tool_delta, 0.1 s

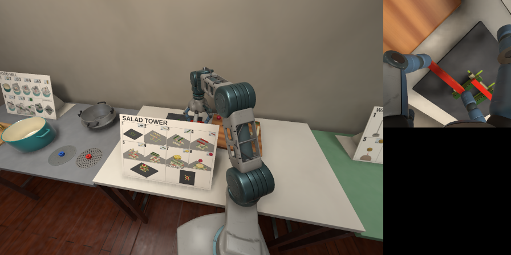R 35 585 643, 0 100 0, -98 0 20, 80, tips 0 -49 157, 107 0 150, 0 50 157, -107 0 150. Base. Camera 670, 0 71 71, 100 0 0

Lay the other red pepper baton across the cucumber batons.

R485551500500500499485t500504499i500500500m500493499r500500500 B500500500
